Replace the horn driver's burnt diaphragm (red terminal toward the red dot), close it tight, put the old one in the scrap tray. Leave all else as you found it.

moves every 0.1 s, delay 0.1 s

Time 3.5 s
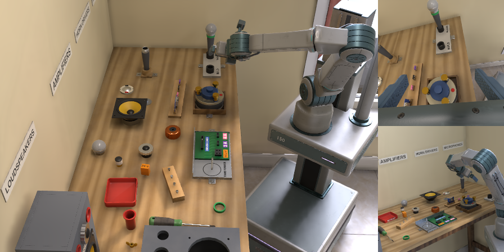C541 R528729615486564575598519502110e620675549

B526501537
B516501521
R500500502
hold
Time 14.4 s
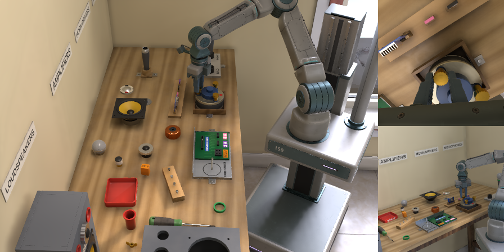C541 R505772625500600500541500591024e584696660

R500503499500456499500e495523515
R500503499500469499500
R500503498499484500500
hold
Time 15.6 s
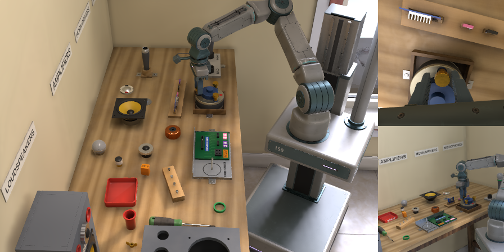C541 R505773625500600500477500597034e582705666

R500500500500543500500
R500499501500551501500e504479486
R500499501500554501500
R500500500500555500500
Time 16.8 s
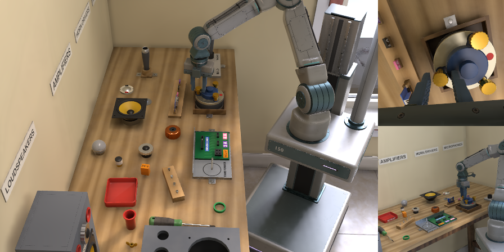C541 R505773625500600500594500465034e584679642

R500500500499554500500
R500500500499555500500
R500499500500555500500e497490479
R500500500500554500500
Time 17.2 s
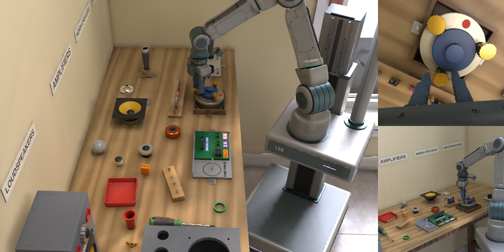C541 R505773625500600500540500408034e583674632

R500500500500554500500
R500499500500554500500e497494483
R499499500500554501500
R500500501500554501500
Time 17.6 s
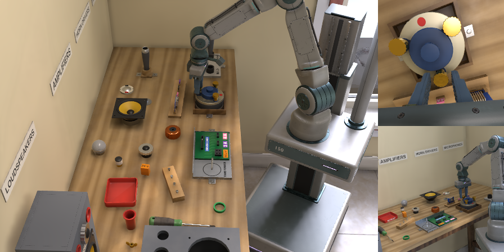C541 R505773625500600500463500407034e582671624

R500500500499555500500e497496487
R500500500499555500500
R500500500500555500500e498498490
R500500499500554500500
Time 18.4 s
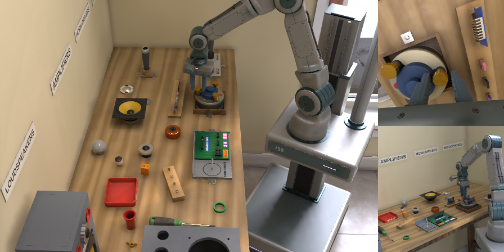C541 R505773625500600500408500539034e579668613

R500500500499554500500
R500500499500553500500
R500500500500548500500
R500500500500539500500e499499497
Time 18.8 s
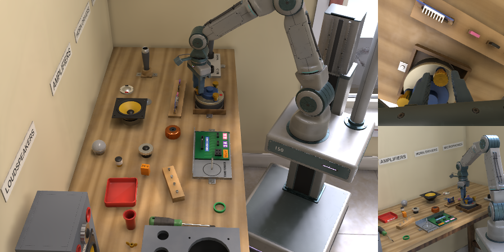C541 R505773625500600500463500593034e578667609

R500500500500523501500
hold
R500500500500501500500
hold
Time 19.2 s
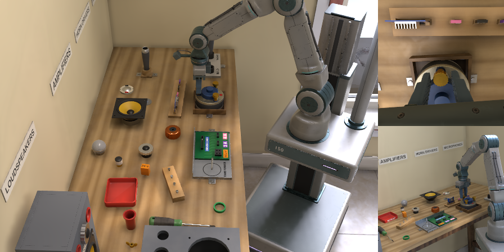C541 R505773625500600500500500600034e578667608

R500500500500500500467
hold
hold
hold
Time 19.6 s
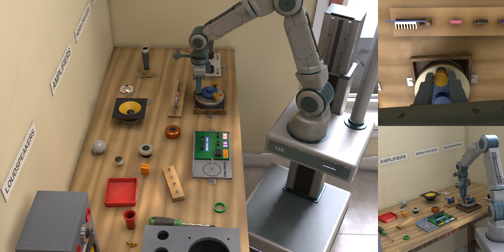C541 R505773625500600500500500600023e578667608

R500500500500497500500
R500500500500485500500
R500500500501470500500
R500500500501457500500
R500500500501449500500
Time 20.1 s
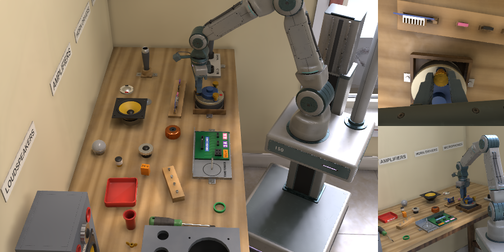C541 R505773625500600500478500598023e578667609

R500500500501446500500e503502511
R500500501501445500500
R500500501501445500500
R500500501501446500500
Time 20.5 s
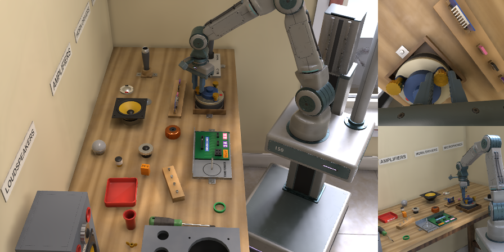C541 R505773625500600500417500555023e579668613

R500500501501446500500e503502512
R500500500501445500500
R500500500500445500500
R500500500500445500500e502504513
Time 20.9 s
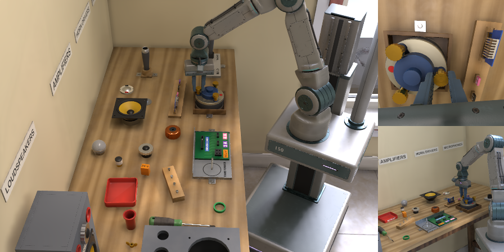C541 R505773625500600500402500479023e581669617

R500500500501446499500
R500501500501446499500e502505516
R500501500501445500500
R500501500500445500500
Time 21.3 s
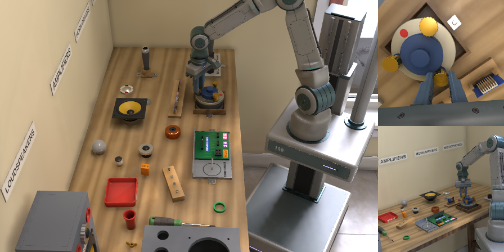C541 R505773625500600500446500416023e582670623

R500501500500445500500e503508519
R500501500501446499500
R500501500501446499500e502510523
R500501500500445500500
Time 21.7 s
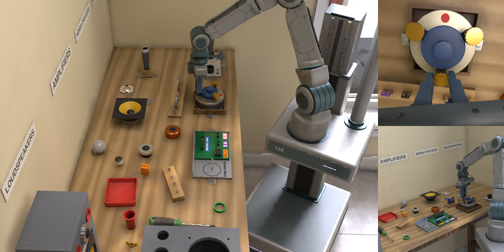C541 R505773625500600500523500403023e583673630

R500501500500445500500
R500501500500445500500e502515524
R500501500500446500500
R500502499500446500500e501519527
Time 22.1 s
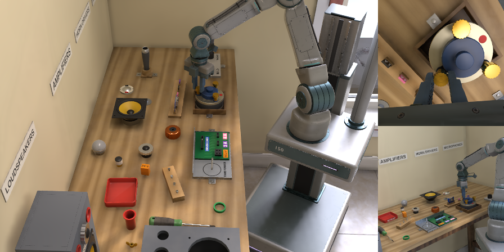C541 R505773625500600500586500448023e584678640

R500502499500445500500
R500502499500445500500
R500502499500446500500e499522525
R500502499500445499500
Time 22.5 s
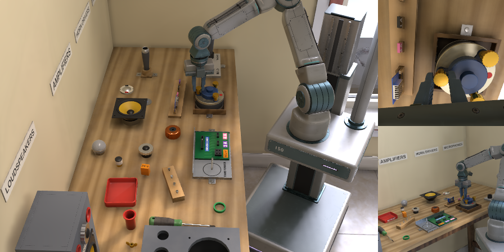C541 R505773625500600500597500525023e585685650

R500502499500445499500
R500502499500445499500e497526522
R500502499500445500500
R500502499500447500500
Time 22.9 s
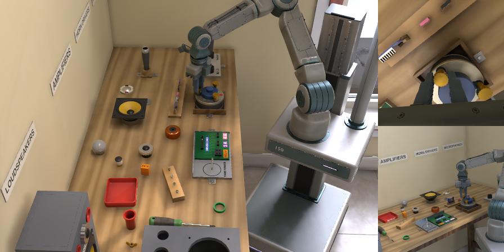C541 R505772625500600500550500587023e584695659

R500502499500452499500
R500502499500461499500e496519512
R500502499500477500500
R500502499500491500500
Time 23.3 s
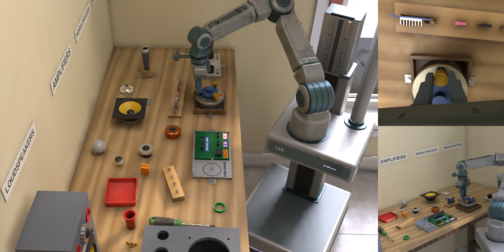C541 R505772625500600500484500599023e582704665

hold
hold
R500502499500501500510
hold
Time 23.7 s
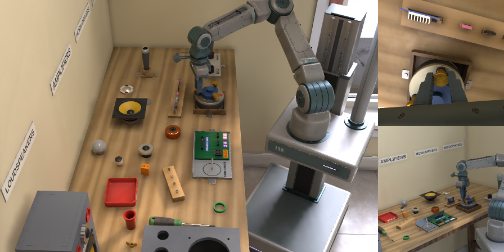C541 R505772625500600500476500597023e582705666

hold
R501501499
R501501499500502500500
R500500500500515500500
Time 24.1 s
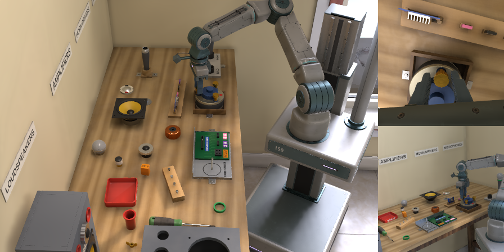C541 R505773625500600500476500597033e582705666

R500500500500530500500
R500500500500543500500
R500500500500551500500e503480486
R500499500500554500500
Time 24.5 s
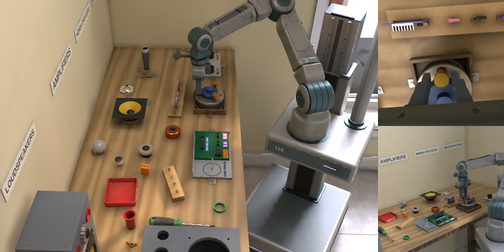C541 R505773625500600500514500599033e583699663

R500499500499555500500
R500499500500555500500
R500500500500555500500e501478479
R500500500500554500500
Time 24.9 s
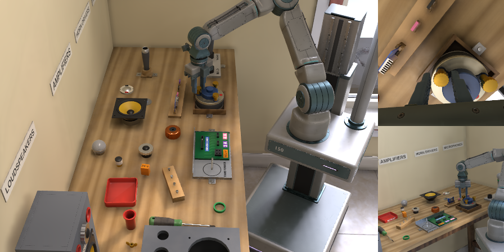C541 R505773625500600500581500559033e584690655

R500500500500554501500
R500499500500554501500e500481476
R500499500500555500500
R500500501500555500500
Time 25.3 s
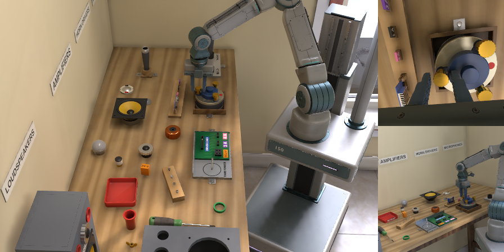C541 R505773625500600500599500484033e584681645

R500499500500554500500e498486476
R500499500500554500500
R500500500499554500500
R500500499500555501500e497490480
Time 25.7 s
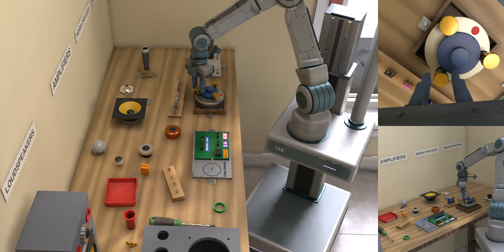C541 R505773625500600500557500418033e583675635

R501500500500555500500
R500500501500554500500
R499499500500554500500
R500499500500554501500e498495485
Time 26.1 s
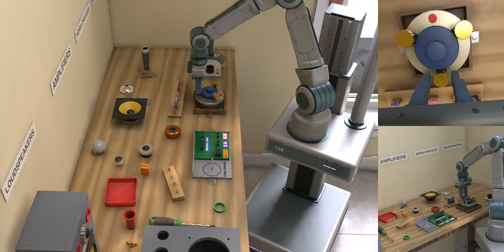C541 R505773625500600500482500402033e582671626

R500500500499554501500
R500500500499555500500
R500499499500555500500
R500500499500554500500e498497489
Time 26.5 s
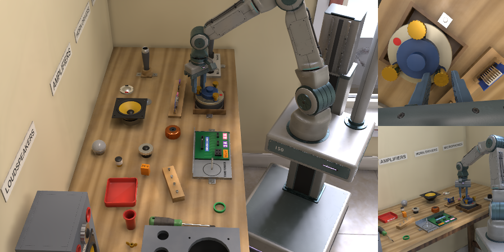C541 R505773625500600500417500444033e581669619

R500500500500554501500
R500500501499555501500
R500500500499555500500
R500500500500554500500e498499492
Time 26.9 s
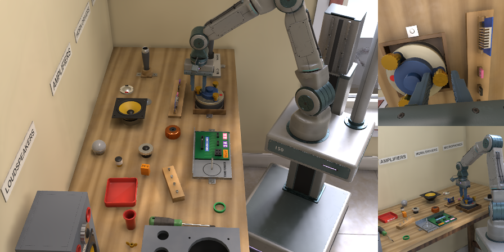C541 R505773625500600500402500520033e580668614

R500500500500554500500
R501499500500555500500
R500499500500554500500
R499500500500548501500e499499495
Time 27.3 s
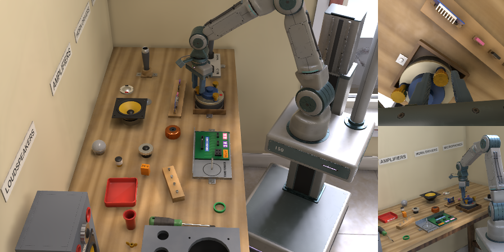C541 R505773625500600500446500584033e579667610

R500500500500539501500
R501500500500523500500
hold
hold
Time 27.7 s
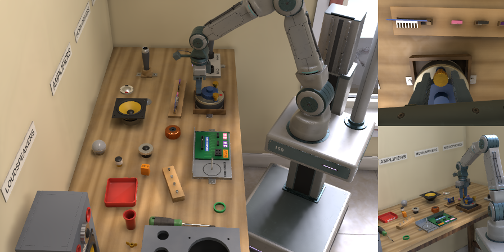C541 R505773625500600500499500600033e578667608

hold
R500500500500500500467
hold
hold
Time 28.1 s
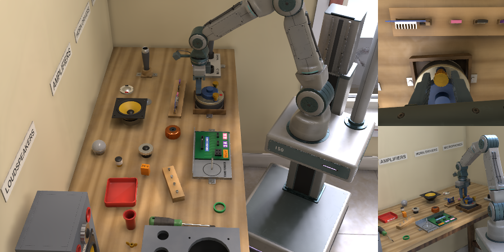C541 R505773625500600500500500600031e578667608

hold
R500500500500491500500
R500500500500477500500
R500500500500463500500
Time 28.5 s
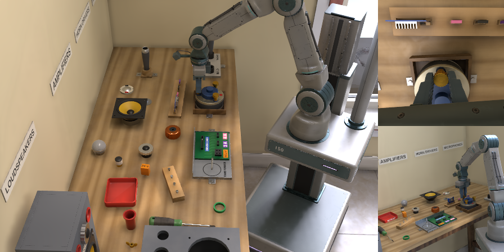C541 R505773625500600500495500600024e578667608

R500500500500453500500
R500500500500447500500e503502510
R500500500500445500500
R500500500501445500500
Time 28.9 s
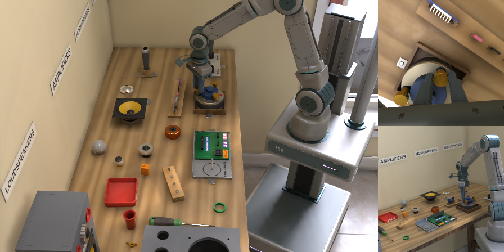C541 R505773625500600500437500577024e579667611

R500500499501446500500e502501510
R500500500501446500500
R500500500501445500500
R500500500501445500500e503503512
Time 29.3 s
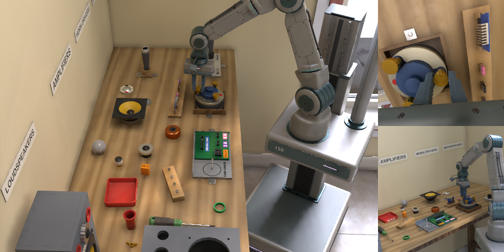C541 R505773625500600500400500509024e580668615

R500500500501445500500
R500500500500445499500
R500500500501446499500e503505515
R500501500501446500500
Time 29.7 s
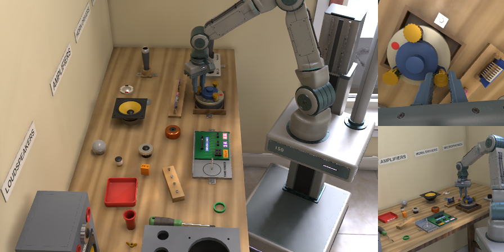C541 R505773625500600500424500435024e581669620

R501501500500445500500
R500501500500445499500e503506518
R500501500501445499500
R500501500501446500500e503509521
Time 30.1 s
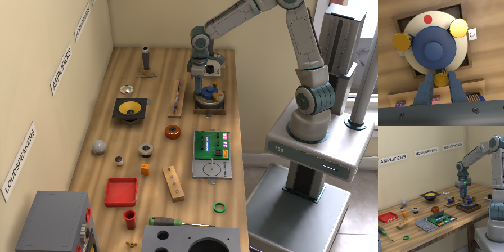C541 R505773625500600500493500400024e583672627

R500501500501446500500
R500500500500445500500
R500500500500445500500e502513524
R500500500501446500500
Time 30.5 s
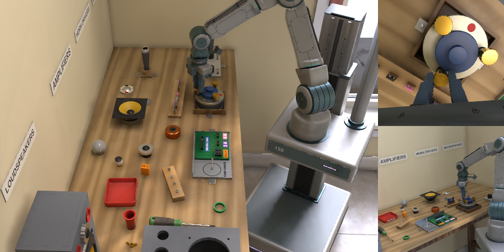C541 R505773625500600500567500425024e584675635

R500500500501446500500e501517526
R500500499500445500500
R500500499500445500500
R500500499500445500500e500521525
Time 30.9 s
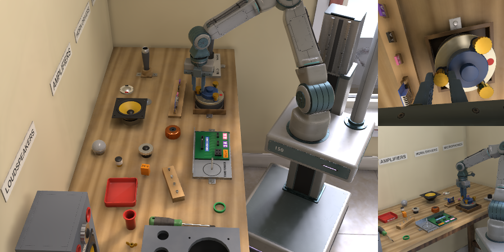C541 R505772625500600500600500495024e585682646

R500500499500446500500
R500500499500446500500
R500500499500445499500e497525522
R500500499500445499500
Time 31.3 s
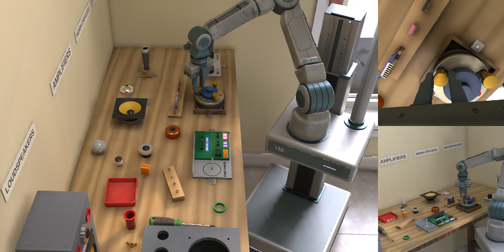C541 R505772625499600500574500568024e584691656

R500500498500446499500
R500500498500449500500
R500500499499455500500e496522515
R500499499499469500500
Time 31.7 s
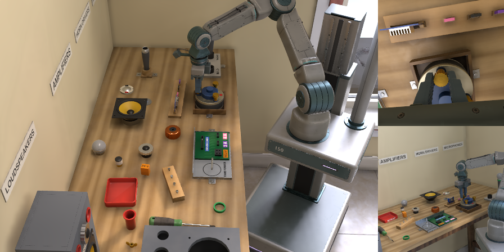C541 R505772625500600501505499600024e583700663

R500500499500485500500
hold
hold
hold
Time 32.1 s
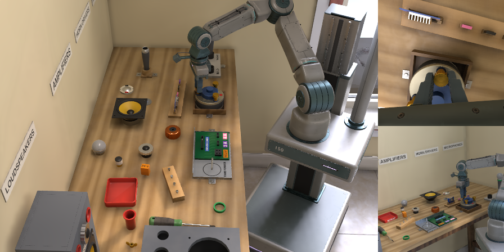C541 R505772625499600501476499597024e582704666

R500493499
R500487498499503500500
R500481493499518500500
R499480486500535500500
